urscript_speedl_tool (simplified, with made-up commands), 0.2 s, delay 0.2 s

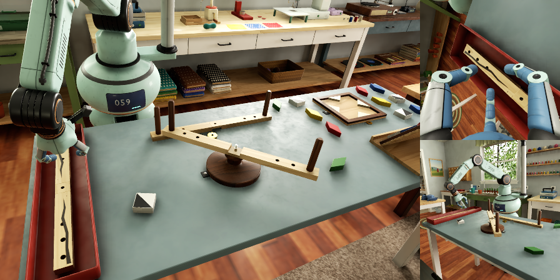R -364 496 626, -20 80 56, 31 59 -74, 57, tips 0 -34 146, 32 20 147, -32 20 147. Base. Camera 1371, 4 58 81, 100 -6 0

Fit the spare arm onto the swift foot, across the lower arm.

speedl(in_tool([0.182, -0.150, -0.002, -0.21, 0.59, 0.14]), a=5)
rq_move(161)
set_thumb([0.000, 0.000, 0.000])
set_index([0.000, 0.000, 0.000])
set_middle([0.000, 0.000, 0.000])
set_base([0.000, 0.000, 0.00])
